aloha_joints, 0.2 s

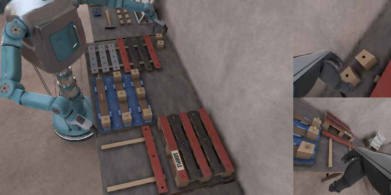R joints 47 48 -40 79 55 -59 6, 580 -360 147, 0 0 -100, 98 20 0, 82, tips 15 -2 125, 21 95 126, 4 95 126. L joints 8 60 4 60 59 -46 2, 412 691 81, 0 -1 -100, -87 -49 0, 70, tips 15 -4 124, 22 -89 125, 4 -89 125. Torso joints 417. Base. Camera 1136 -761 1245, -30 55 -78, 85 53 5
[0.145, 1.055, 0.066, 1.047, 1.031, -0.809, 0.035, 0.73, 0.015, -0.004, 0.124, 0.022, -0.089, 0.125, 0.004, -0.089, 0.125, 0.826, 0.834, -0.691, 1.385, 0.968, -1.033, 0.106, 0.85, 0.015, -0.002, 0.125, 0.021, 0.095, 0.126, 0.004, 0.095, 0.126, 0.417, 0.000, 0.000, 0.000]

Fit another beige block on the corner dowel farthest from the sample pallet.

[0.187, 1.036, 0.044, 0.987, 1.014, -0.782, 0.010, 0.73, 0.015, -0.003, 0.124, 0.022, -0.090, 0.125, 0.004, -0.089, 0.125, 0.825, 0.835, -0.691, 1.386, 0.968, -1.033, 0.107, 0.86, 0.015, -0.002, 0.125, 0.021, 0.095, 0.126, 0.004, 0.095, 0.126, 0.417, 0.000, 0.000, 0.000]
